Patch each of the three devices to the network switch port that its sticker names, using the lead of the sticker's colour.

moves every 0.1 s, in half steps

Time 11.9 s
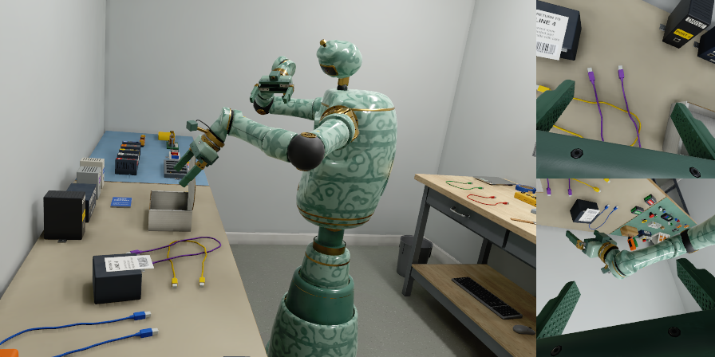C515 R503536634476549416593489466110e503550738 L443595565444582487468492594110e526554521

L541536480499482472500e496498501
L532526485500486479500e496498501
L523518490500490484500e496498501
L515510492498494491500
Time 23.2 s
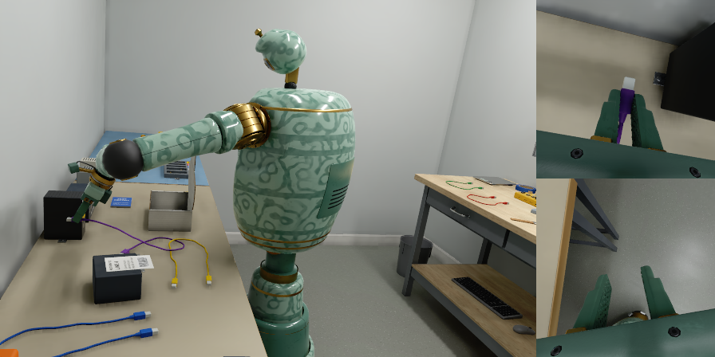C515 R497628724477590537586500552035e576553716 L370632560453588491481500598014e421565499

L523498525
L541500555
L547500584
L542500599
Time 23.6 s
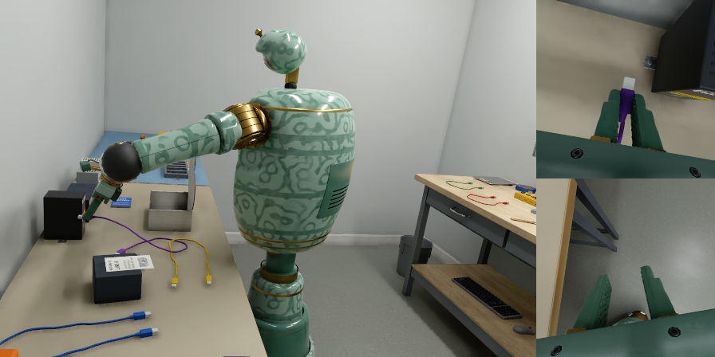C515 R498628724477590537586500552035e576553716 L377632570453588491481500598014e418569505

L535498608
L526498611
L519502612
L515508613
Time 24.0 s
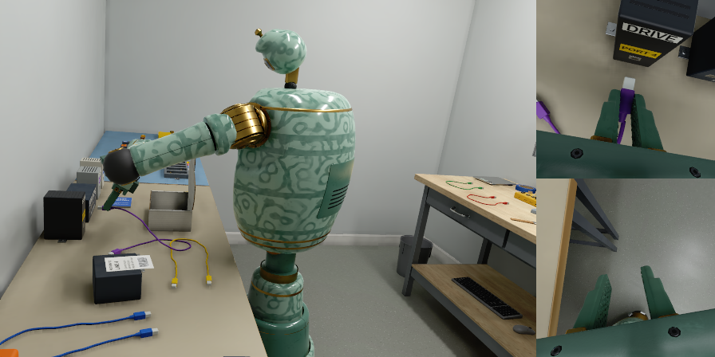C515 R497628724477590537586500552035e576553716 L383632593453588491481500598014e413577526

L505520611e492520609
L493532603
L483540577
L479542551
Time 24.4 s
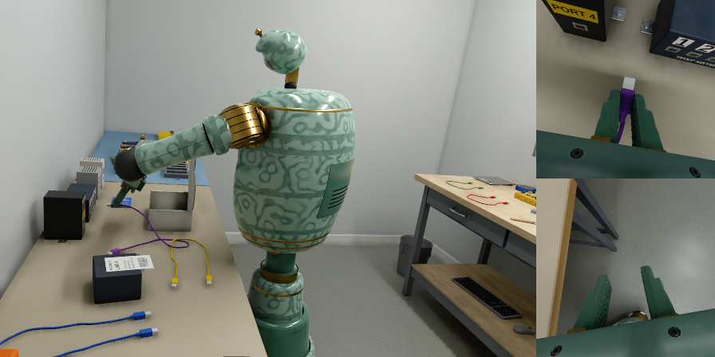C515 R497628724477590537586500552035e576553716 L383639613453588490481501598014e413581547

L484528525
L493510507
hold
hold
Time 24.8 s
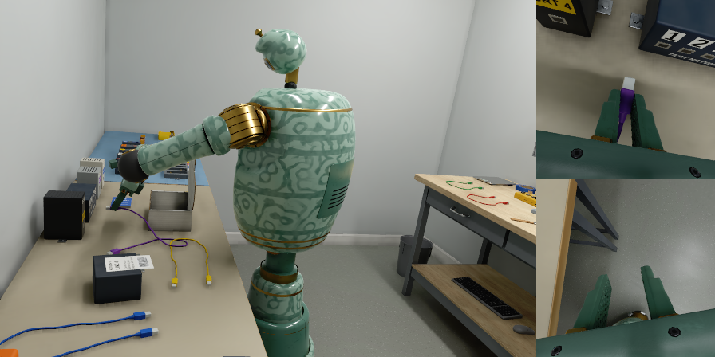C515 R497628724477590537586500552035e576553716 L381642617453588491481500598014e414583550

hold
hold
L484504515499500499500
L467510532
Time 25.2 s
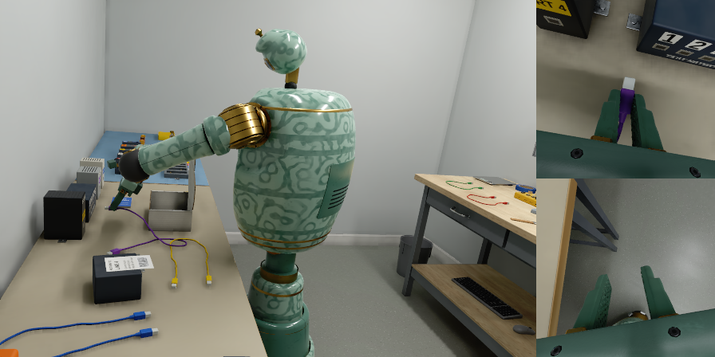C515 R498628724477590537586500552035e576553716 L379643619453588490481501598014e415583552

L458514540
L455518534499500501500
L456520520
L461518505
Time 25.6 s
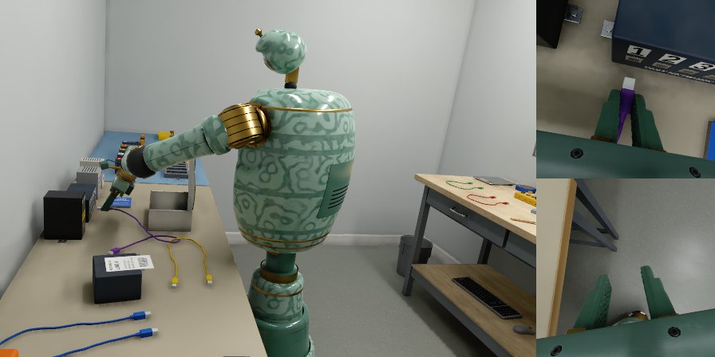C515 R497628724477590537586500552035e576553716 L370647624454588489481502598014e417582563

L468512497
L473504494
L480500496
L483498496
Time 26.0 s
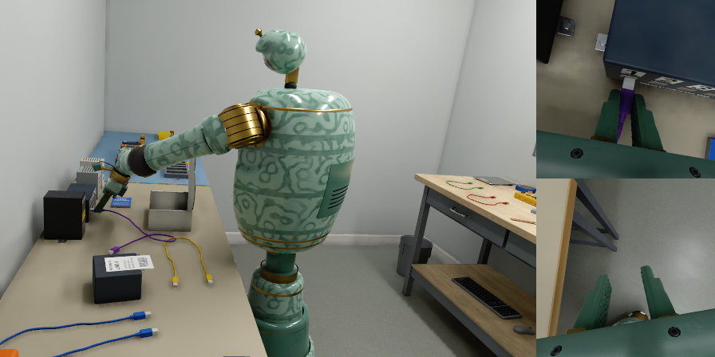C515 R497628724477590537586500552035e576553716 L365648624454588489481502598014e417582564

L485498495
L480498496
hold
hold
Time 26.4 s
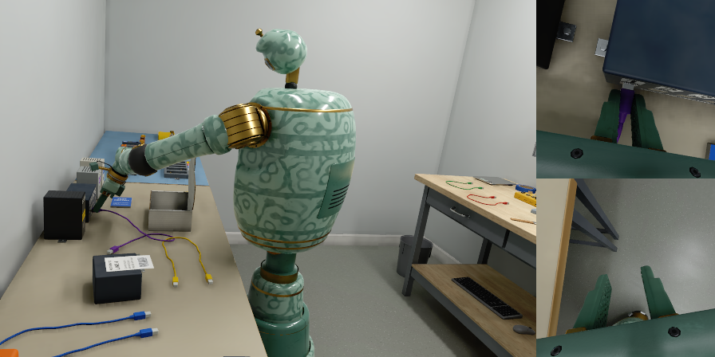C515 R498628724477590537586500552035e576553716 L363648623454588489480502598014e417581565

hold
hold
hold
L486500499
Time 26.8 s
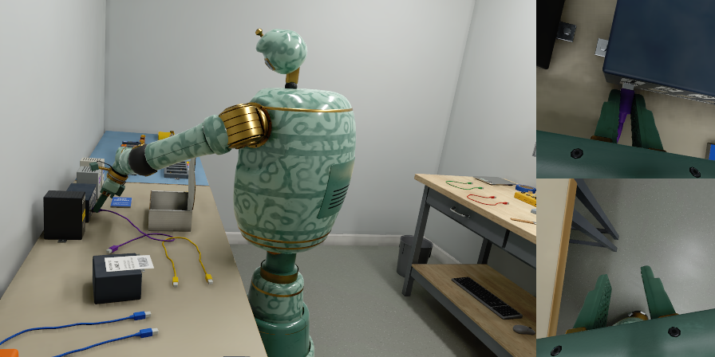C515 R498628724477590537586500552035e576553716 L363648623454588489480502598014e417581565

L479500497501500504500
L472500496500500506500
L468502494
hold
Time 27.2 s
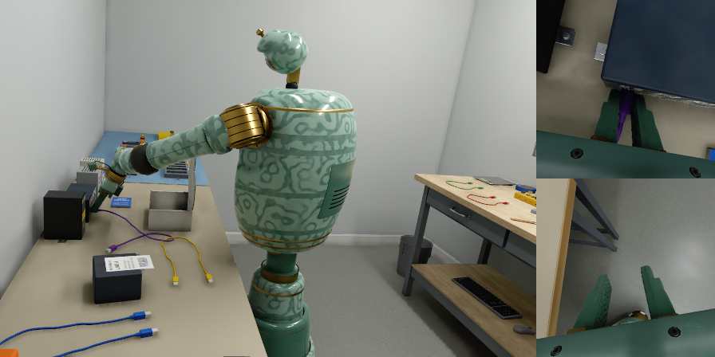C515 R498628724477590537586500552035e576553716 L362648623454588489480502598014e417581566

hold
hold
hold
hold
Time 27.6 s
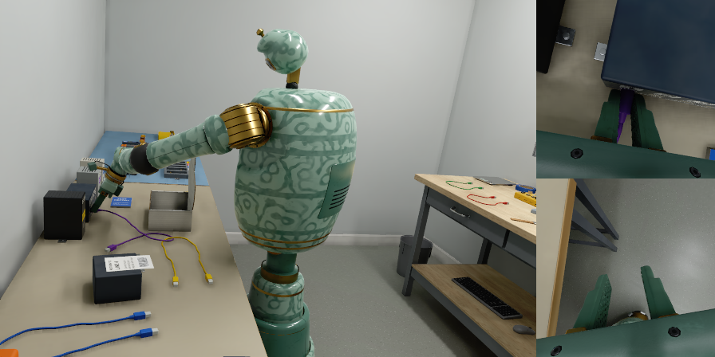C515 R498628724477590537586500552035e576553716 L362648623454588489480502598014e417581566

hold
L492500500
L503500503503500503500
L505500503501502501500
hold
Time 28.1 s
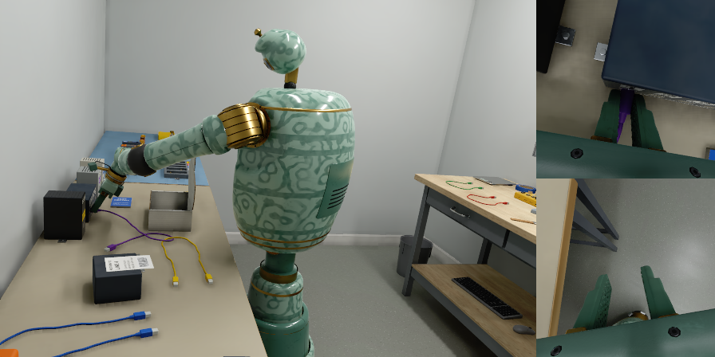C515 R497628724477590537586500552035e576553716 L362648623453588489480502598014e417581565

hold
hold
hold
hold
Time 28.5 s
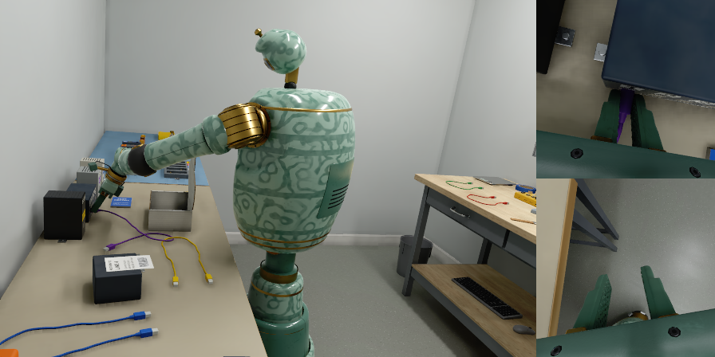C515 R497628724477590537586500552035e576553716 L362648623453588489481502598014e417581565

hold
hold
hold
hold
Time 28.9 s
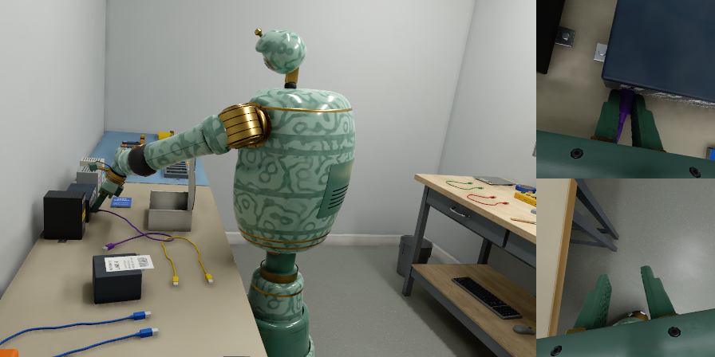C515 R497628724477590537586500552035e576553716 L362648623453587489481502598014e417581565

hold
hold
hold
hold
